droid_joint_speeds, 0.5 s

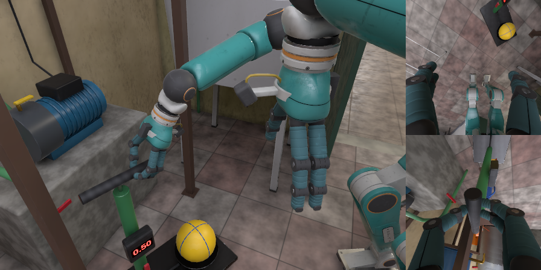R joints 100 32 -65 45 58 -50 -87, 785 -108 560, 50 10 -86, -56 80 -23, 18, tips 0 -17 144, 12 18 146, -12 18 145. L joints 113 59 -64 105 -89 96 -19, 520 116 747, 0 0 -100, 0 -100 0, 126, tips 0 75 145, 12 -74 147, -12 -74 147. Torso joints 249. Camera 668 408 1009, -7 -82 -57, -99 10 -2

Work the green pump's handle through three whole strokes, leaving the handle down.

[0.00, -0.01, -0.01, -0.02, 0.01, 0.02, -0.01, 0.97, 0.000, 0.000, 0.000, 0.000, 0.000, 0.000, 0.000, 0.000, 0.000, 0.00, 0.00, 0.00, 0.00, 0.00, 0.00, 0.00, 0.00, 0.000, 0.000, 0.000, 0.000, 0.000, 0.000, 0.000, 0.000, 0.000, -0.001]
